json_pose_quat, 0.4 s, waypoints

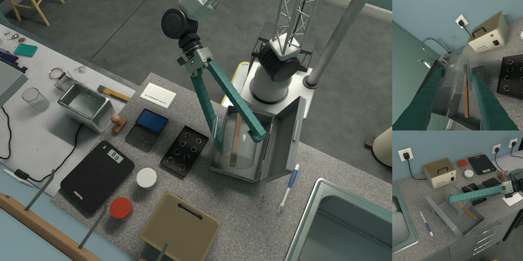R 617 -20 132, 55 72 -42, 22 -61 -76, 119. Camera 975 13 933, -38 -20 -90, -40 92 -3
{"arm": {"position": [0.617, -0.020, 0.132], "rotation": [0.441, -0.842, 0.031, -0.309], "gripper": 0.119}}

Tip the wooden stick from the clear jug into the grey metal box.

{"arm": {"position": [0.589, -0.027, 0.146], "rotation": [0.462, -0.786, -0.020, -0.410], "gripper": 0.104}}
